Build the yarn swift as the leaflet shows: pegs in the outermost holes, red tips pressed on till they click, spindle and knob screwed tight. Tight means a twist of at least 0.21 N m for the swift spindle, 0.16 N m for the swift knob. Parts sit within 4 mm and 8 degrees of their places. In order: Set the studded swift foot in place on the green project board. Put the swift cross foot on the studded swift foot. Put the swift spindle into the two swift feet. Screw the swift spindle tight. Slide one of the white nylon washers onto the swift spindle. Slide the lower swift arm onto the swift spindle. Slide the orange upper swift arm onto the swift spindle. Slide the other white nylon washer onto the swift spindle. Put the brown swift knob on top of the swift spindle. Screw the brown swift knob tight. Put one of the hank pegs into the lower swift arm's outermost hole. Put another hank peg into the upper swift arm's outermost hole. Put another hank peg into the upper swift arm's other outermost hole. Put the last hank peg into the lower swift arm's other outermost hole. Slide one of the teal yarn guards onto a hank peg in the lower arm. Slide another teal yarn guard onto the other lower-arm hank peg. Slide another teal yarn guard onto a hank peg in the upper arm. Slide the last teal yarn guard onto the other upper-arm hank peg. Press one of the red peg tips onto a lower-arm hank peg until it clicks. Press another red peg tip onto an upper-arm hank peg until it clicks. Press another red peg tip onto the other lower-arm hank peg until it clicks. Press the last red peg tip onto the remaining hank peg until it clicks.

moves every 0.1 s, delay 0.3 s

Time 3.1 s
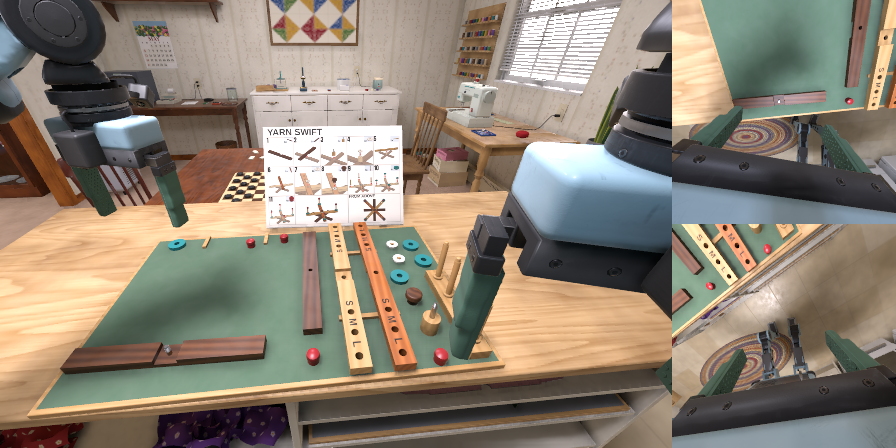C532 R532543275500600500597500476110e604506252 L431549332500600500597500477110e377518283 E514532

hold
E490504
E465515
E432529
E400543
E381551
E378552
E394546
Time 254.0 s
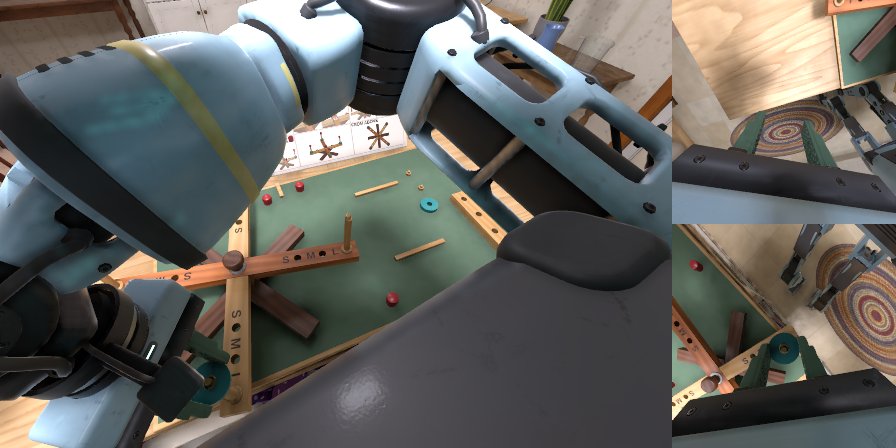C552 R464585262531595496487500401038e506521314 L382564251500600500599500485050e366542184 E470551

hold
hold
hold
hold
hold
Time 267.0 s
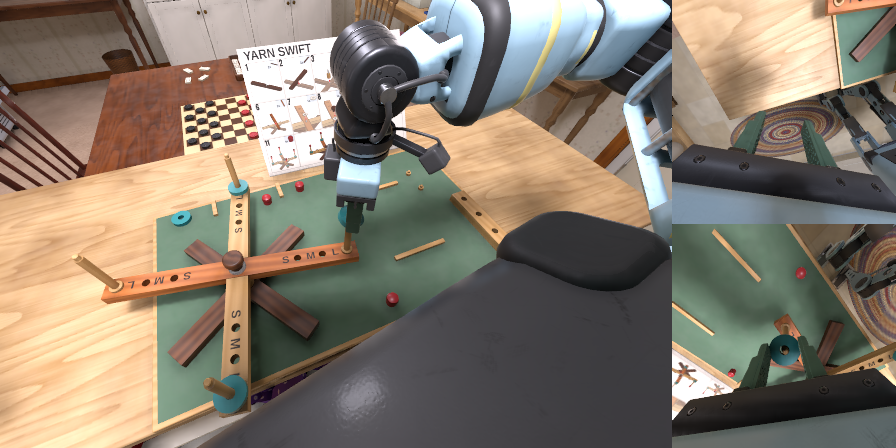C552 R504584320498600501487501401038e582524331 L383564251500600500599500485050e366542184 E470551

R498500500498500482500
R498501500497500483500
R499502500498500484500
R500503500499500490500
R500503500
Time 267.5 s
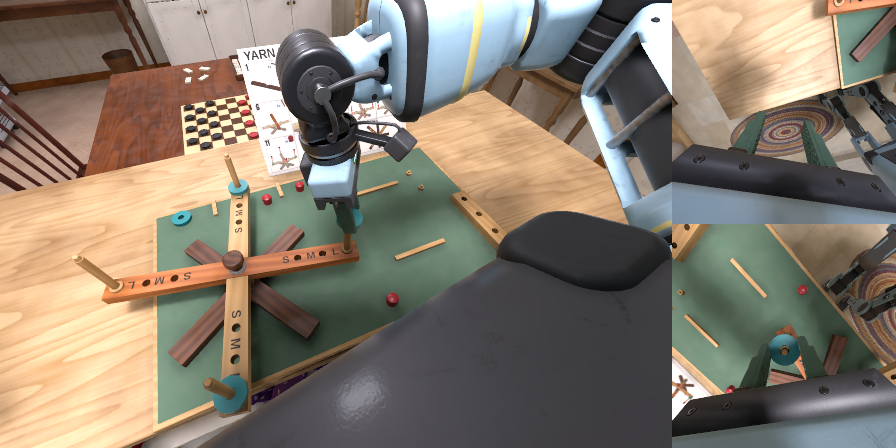C552 R503585320528596497487500401038e564521334 L383564251500600500599500485050e366542184 E470551

hold
R500501500
hold
hold
hold
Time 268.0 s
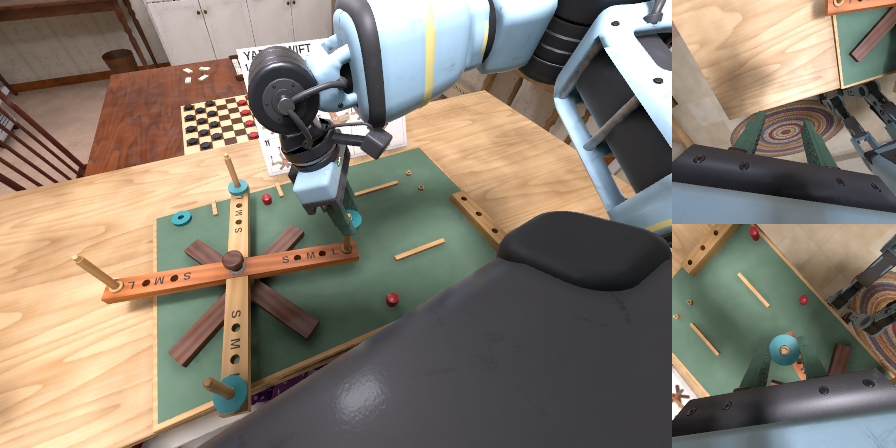C552 R503586320536593496487501401038e559521334 L383564251500600500599500485050e366542184 E470551

hold
R500510500e498500500
R500520500
R500526500
R500527500
R500524500
R500519500
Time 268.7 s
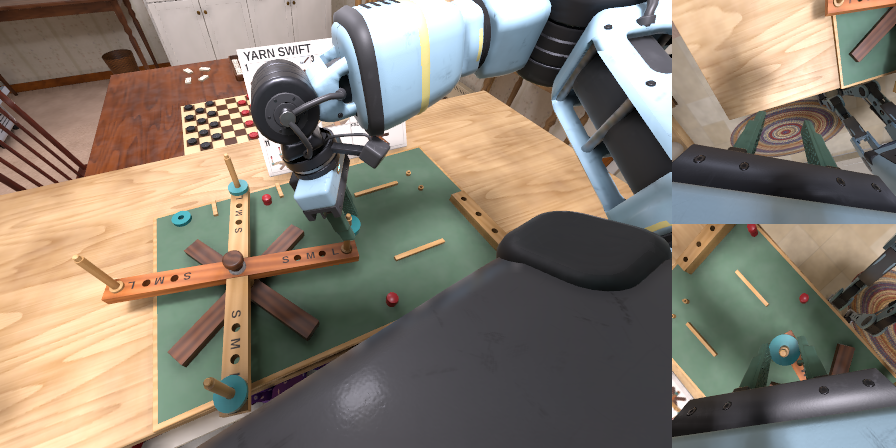C552 R503592320537593496487501401038e558524334 L382564251500600500599500485050e366542184 E470551

R500515500
R500511500
hold
R500501500
R500500500
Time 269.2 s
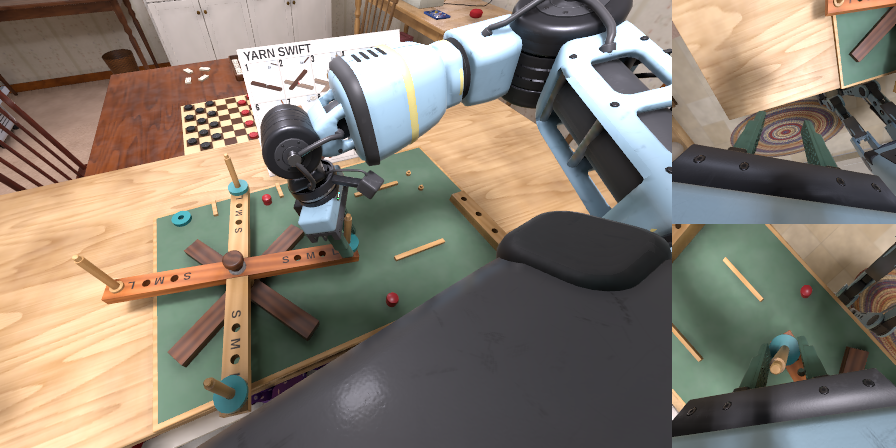C552 R503603320536593496487501401038e556529335 L382564251500600500599500485050e366542184 E470551

hold
R500500500500500500516
hold
hold
hold
hold
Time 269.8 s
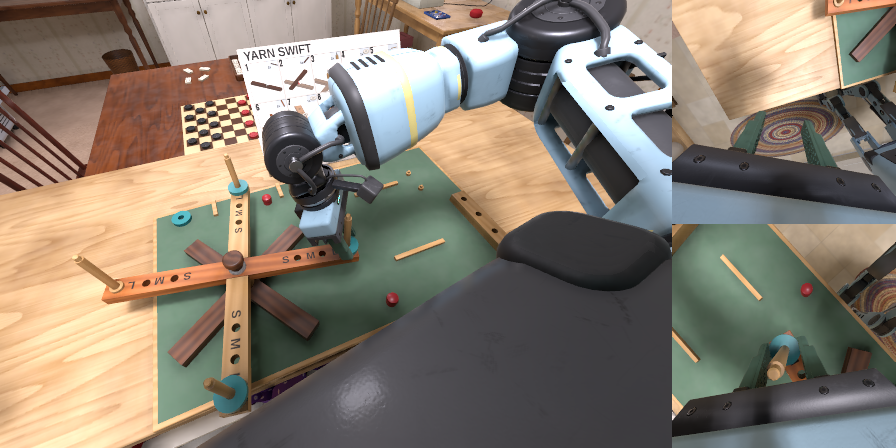C552 R503604320536593496487501401052e556530335 L382564251500600500599500485050e366542184 E470551

hold
R500494500 L503494512501498500500e500493512
R500487500 L507490526503496500504e500487522
R500478501 L511497539504495499500e501483528
R500471500 L512508546504494499500e502485530
R500465500 L512513548505493500500e503493532
R500464500 L512516548505493500500e505500536
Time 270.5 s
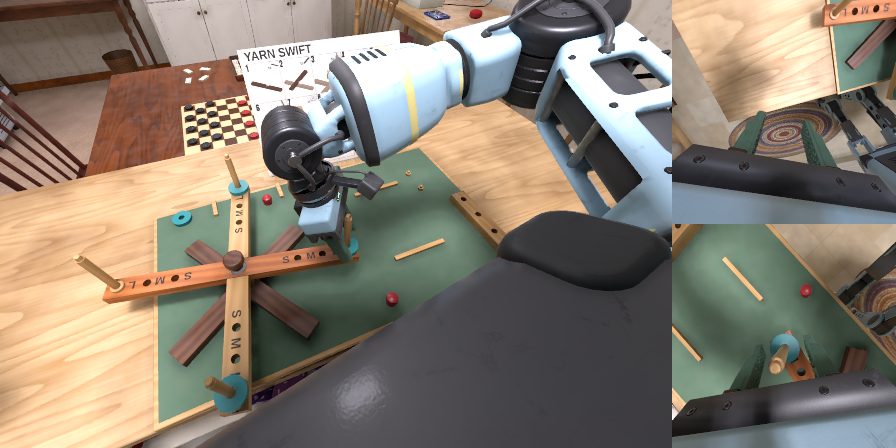C552 R503600320536593496487501401054e557527335 L384562259500600502599500489055e366538192 E470551

R501464500500502500500 L512518548505494500500
R503465500500504502495 L512518548506494500500
R516472500500507505500 L513518548505494500500
R529478501502511508500e547492492 L513517548505493500500
R537485502502513510500e557499489 L513518549505493500500
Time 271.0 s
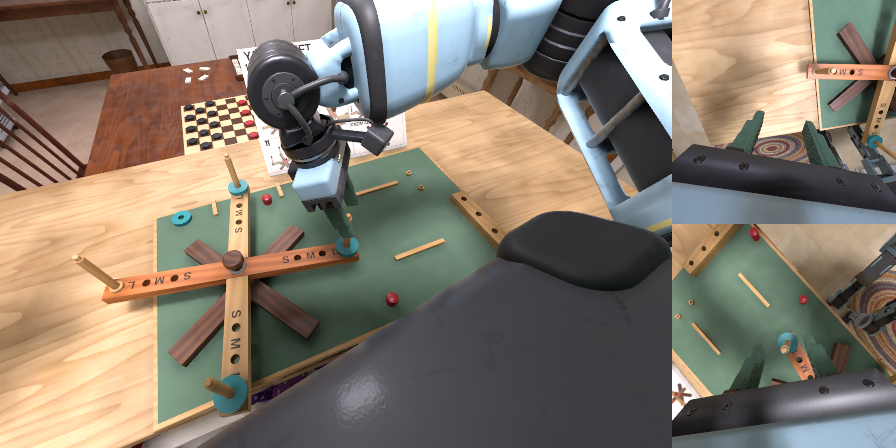C552 R503581320535593495485501401053e561518333 L391570285500599510600500501054e370538211 E470551

R539490502502514510500e560504485 L512518548506494501500
R539493503503514509500e559510482 L512517548506494501500
R540496503504514509500e558517478 L512519548505493501500
R541499504504513509500e556522474 L512518548505493501500
R539503504505513508500e552523471 L512518548505494501500
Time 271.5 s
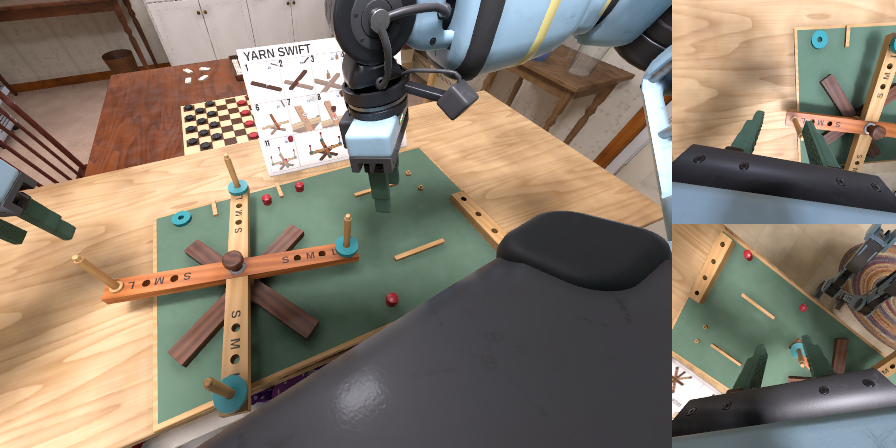C552 R520571321518598493464500407049e591518326 L397579311497598519599500513054e378541231 E470551

R530509503504511507500 L511520547506494501500
R520514502503509505500 L511524545505493501500
R509510501502505502500 L509529542505493501500
L509534538505494501500
R500500500 L506542529505494501500
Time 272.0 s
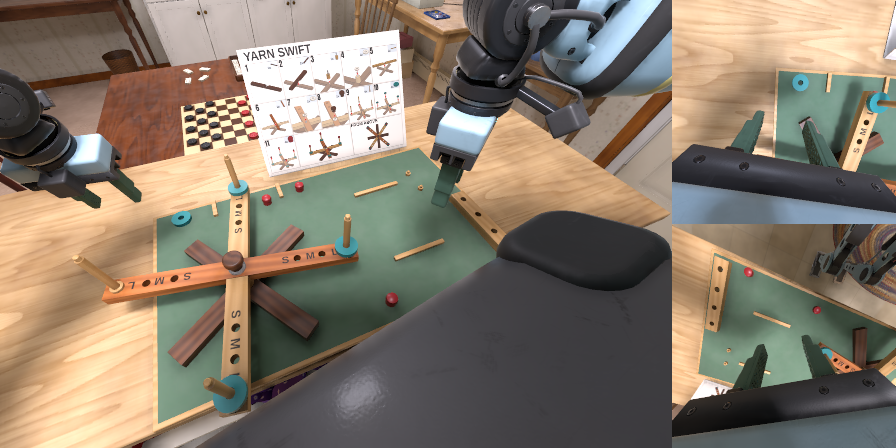C552 R539573323501600499443500418049e616531312 L403589337493596526597500526054e393546250 E470551

L504544520505494502500
L502539510504495502500e511517505
L501529504503497501500
L499516500
hold
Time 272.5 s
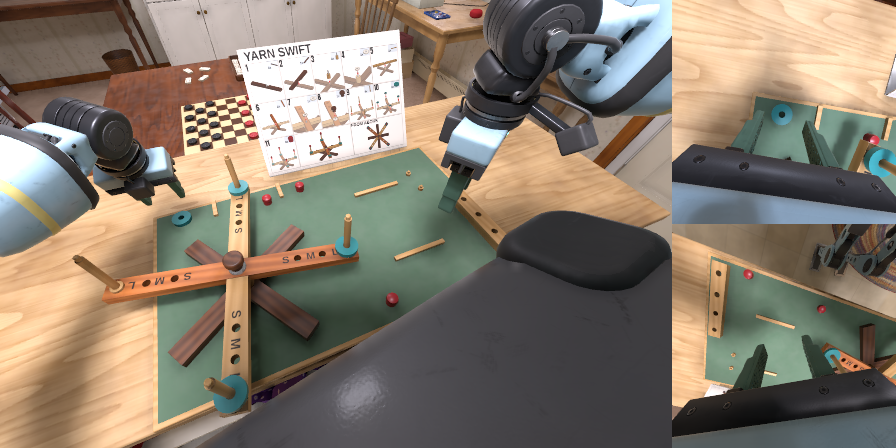C552 R541575323501600500441500419049e617531312 L407609353487594533593500536054e406555259 E470551

hold
hold
hold
L499511500
L498521500500499500500
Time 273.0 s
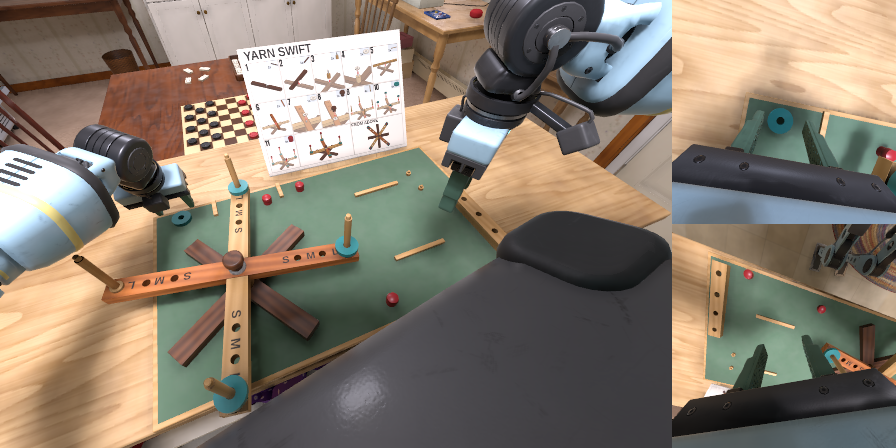C552 R541575323501600500441500419049e617531312 L407615354486593534592500538054e406557259 E470551

L498521499
L499514500
L500508500
hold
hold
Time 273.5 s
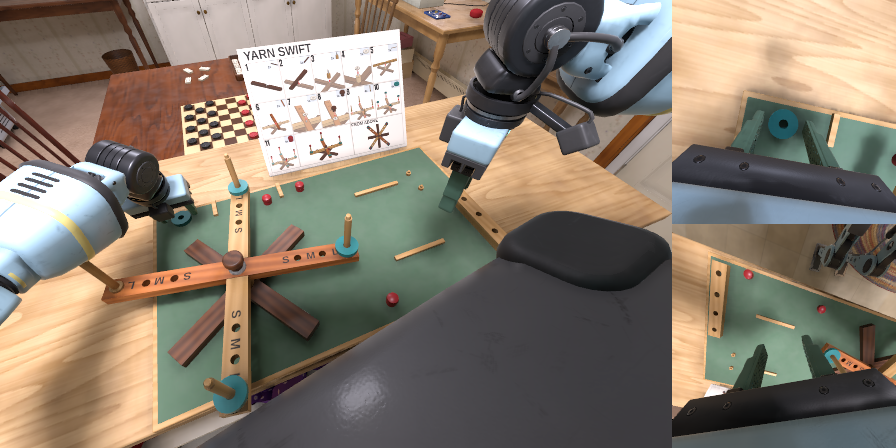C552 R541575323501600500441500419049e617531312 L406622353485593534592500539054e408561259 E470551

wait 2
L500500500500500500493
hold
L500500500500500500493
L500500500500500499493
hold
L500500500500500500493
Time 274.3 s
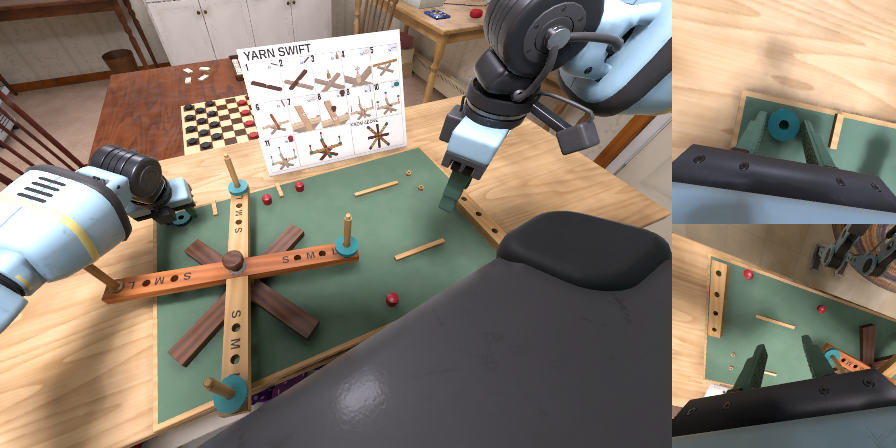C552 R541575323501600500441500419049e617531312 L406623353485593534592500539047e408561259 E470551

hold
L500500500500500500493
L500500500500500500504
hold
hold
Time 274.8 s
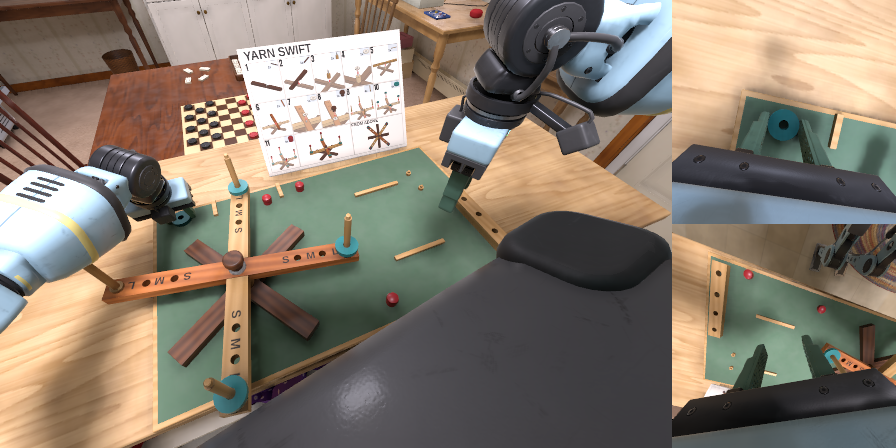C552 R541575323501600500441500419049e617531312 L406623353486593534592500539041e408561259 E470551

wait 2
L500488498499500500500
L500476493497500499500
L500465484495500498500
L499461474493500497500e475477486
L499459468493500497500
L499460464492500497500
L500461463492500497500
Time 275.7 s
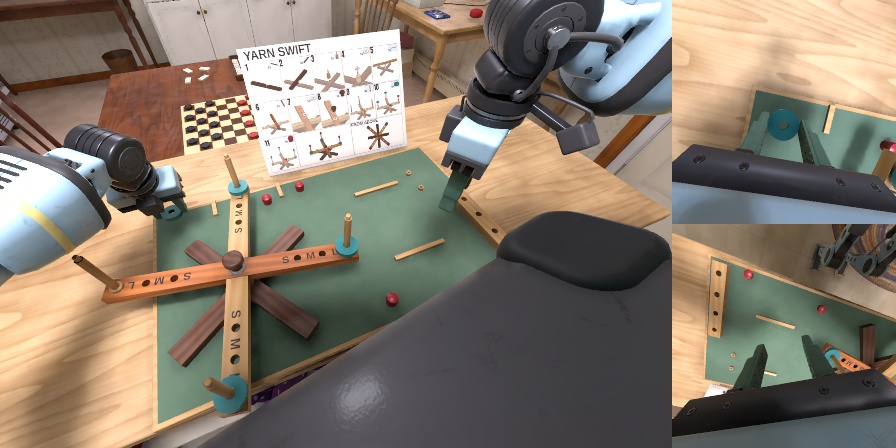C552 R541575323501600500441500419049e617531312 L406609347488595528592500539041e401554255 E470551

L499461463492500496500
L499462462491500496500
L499462462491500497500
L499462462492501497500e485480482
L499463461492500497500
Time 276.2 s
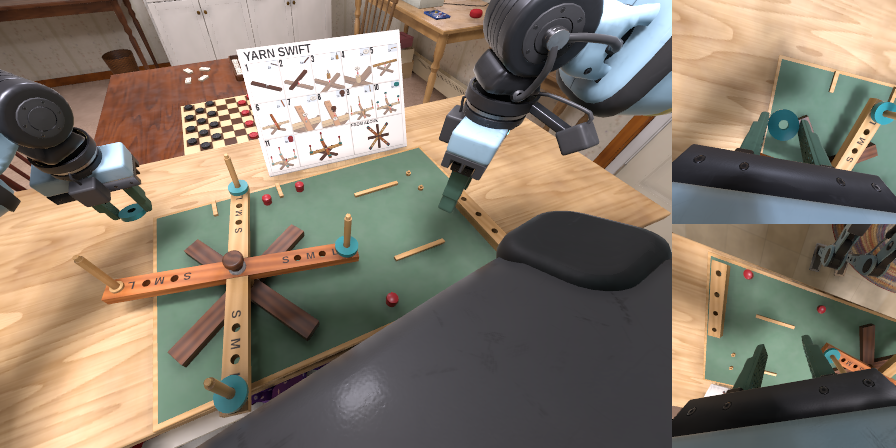C552 R541575323501600500441500419049e617531312 L406588327494599515592500539041e388545245 E470551

L499464460492500497500
L500469461492500497500e488479481
L500486471494500497500e490484483
L499504482496500498500e493497489
L499508492
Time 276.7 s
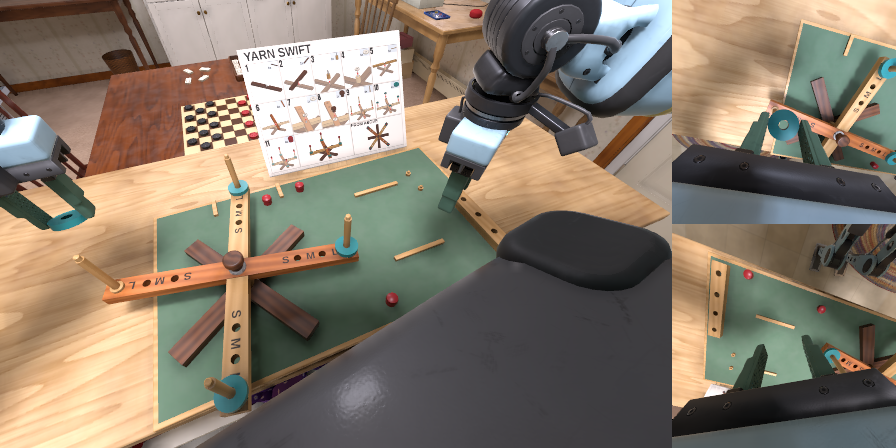C552 R541575323501600500441500419049e617531312 L406569306499600502592500538041e381534235 E470551

L500504498
hold
hold
hold
hold
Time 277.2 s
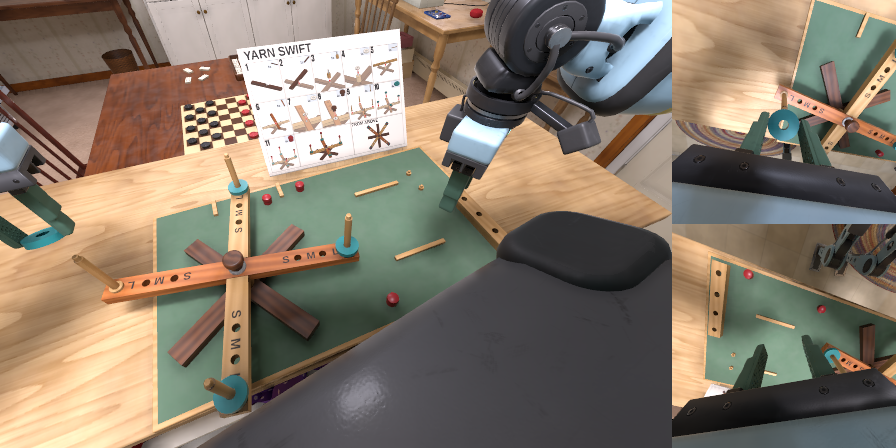C552 R541574323501600500441500419049e617531312 L406570301501600498592500538041e379533232 E470551

hold
L500505501
L500510502
L500516502
L500519501
L500517500
L500513500
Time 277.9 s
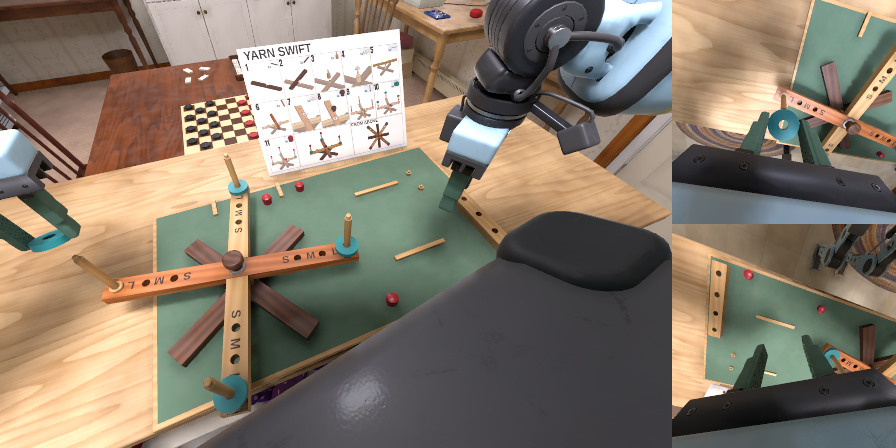C552 R541574323501600500441500419049e617531312 L406574302501600498592500538041e379535232 E470551

L499510500
L499508501
L499506501
L500505502
L500505501
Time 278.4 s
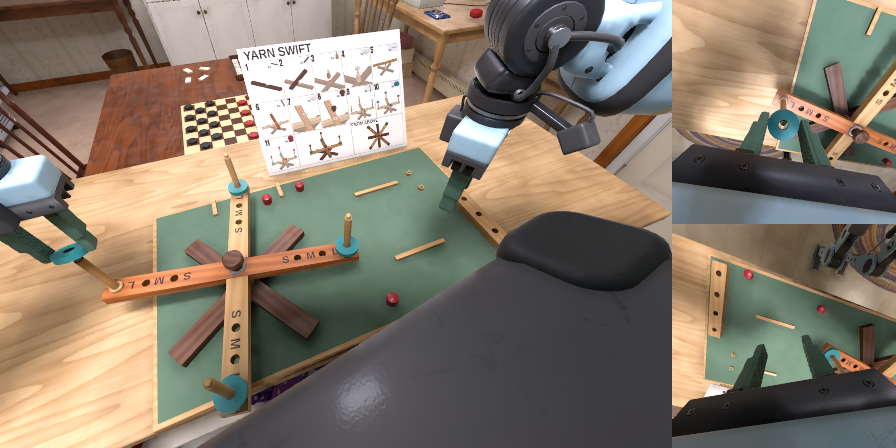C552 R541574323501600500441500419049e617531312 L405581302501600498592500538041e378539232 E470551

L500504501
L500504500
L500503499501500501500
L500502499507500503500
L500501499513500505500
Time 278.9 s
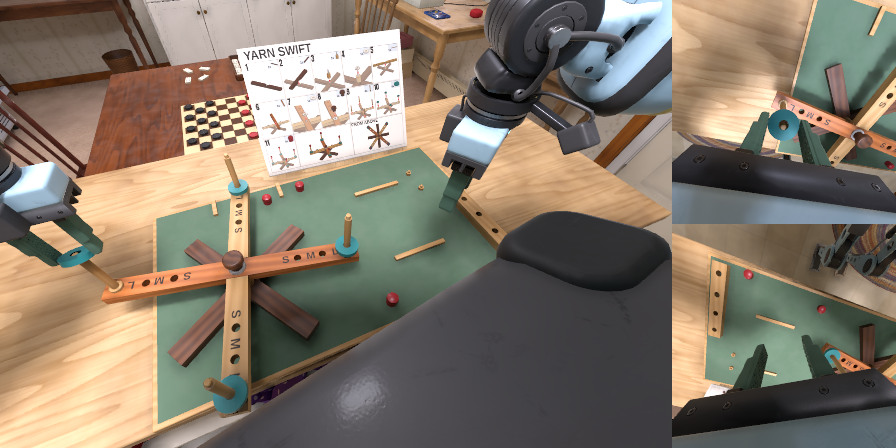C552 R541574323501600500441500419049e617531312 L405583302501600498592500538041e379540232 E470551

L501500498516500506500
L501500498517500506500e490500479
L501502499516500506500
L500503499515500506500
L500503499509500503500
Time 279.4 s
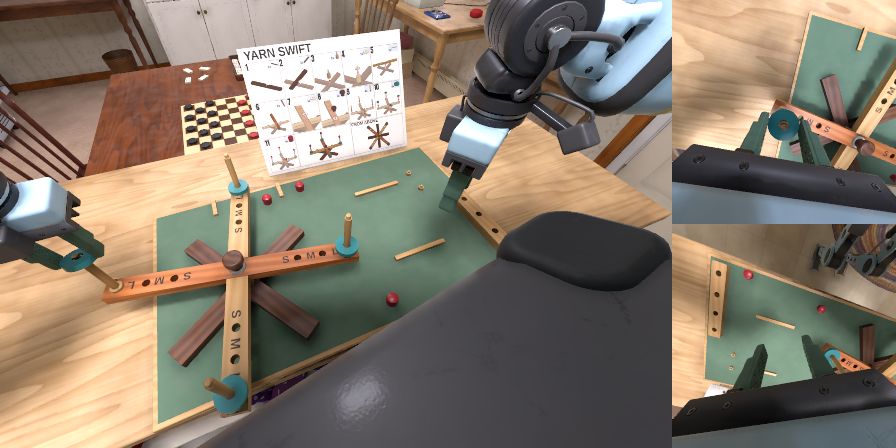C552 R541575323501600500441500419049e617531312 L406584302491597521592500538041e374542224 E470551

L500502500503500501500
hold
hold
hold
hold
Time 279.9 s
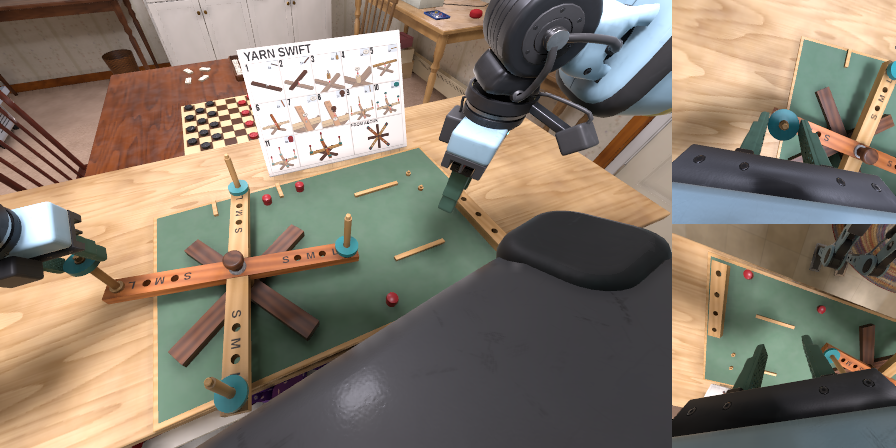C552 R541575323501600500441500419049e617531312 L406586302486593535592500538041e372543219 E470551

hold
L500510500
L500521500
L500527500
L500527500
L500523500
L500519499e500506499
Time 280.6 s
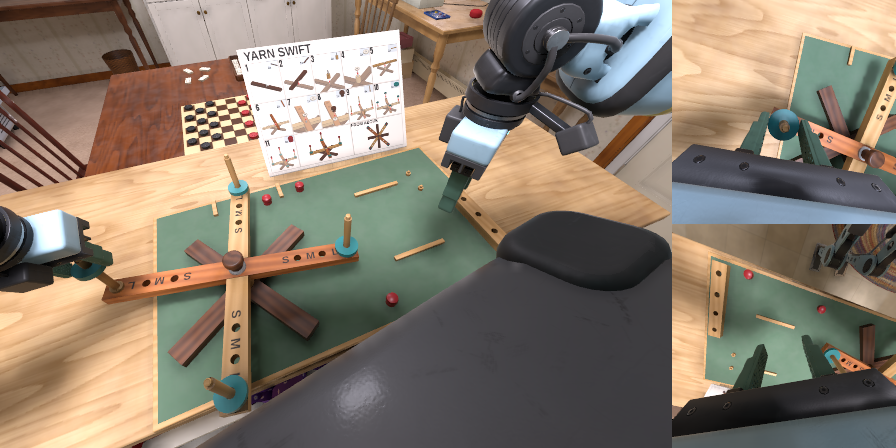C552 R541575323501600500441500419049e617531312 L406592302486593534592500538041e372547218 E470551

L500515499
L500510500
L500506500
hold
hold
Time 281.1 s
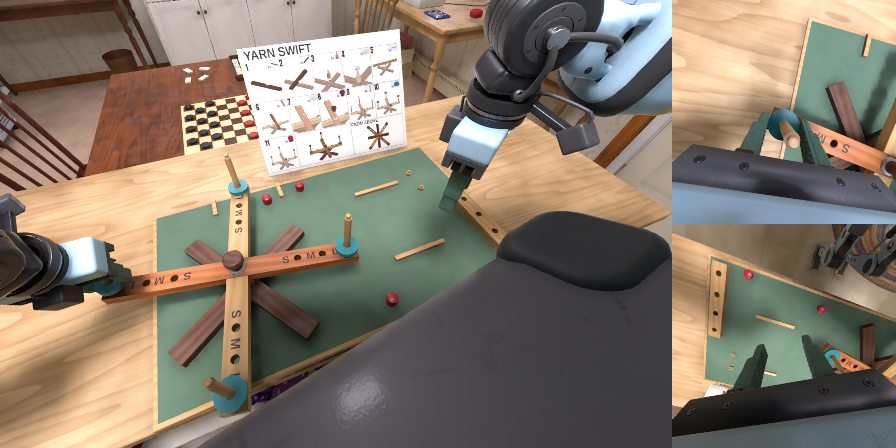C552 R541574323501600500441500419049e617531312 L406602301486593534592500538041e372551218 E470551

hold
L500500500500500500513
hold
hold
hold
hold
